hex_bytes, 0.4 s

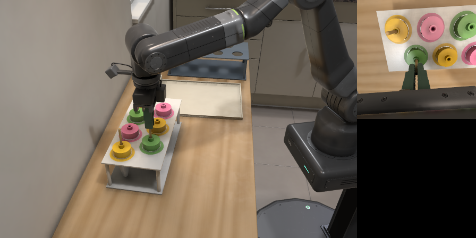R -80 558 732, 0 100 0, 14 0 99, 4. Base. Camera 737, 0 60 80, 100 1 0

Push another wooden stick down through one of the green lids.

7FD7FE8477FA815800C72800800800
